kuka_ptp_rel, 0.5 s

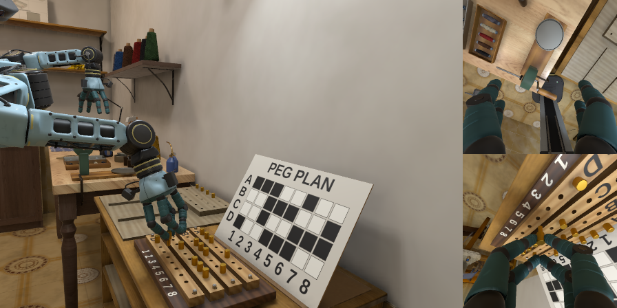R joints 101 144 -111 122 -128 69 152, 171 -637 104, 11 -42 -90, 97 25 1, 7, tips 18 -10 130, 19 13 131, -19 5 129, -19 -6 129. L joints 117 30 -97 88 -67 97 -33, 479 111 340, 0 0 -100, 0 -100 0, 112, tips 19 66 131, 19 -66 131, -19 -66 131, -19 66 131. Torso joints 662. Base. Camera -326 -1101 383, 83 54 -15, 55 -84 4

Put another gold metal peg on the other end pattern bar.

R: PTP_REL {A1 0.12, A2 -0.12, A3 -1.56, A4 -0.60, A5 -1.04, A6 -1.23, A7 0.74}
R: GRIP(0.0)
L: PTP_REL {A1 0.04, A2 0.11, A3 0.02, A4 0.16, A5 0.01, A6 -0.01, A7 0.06}
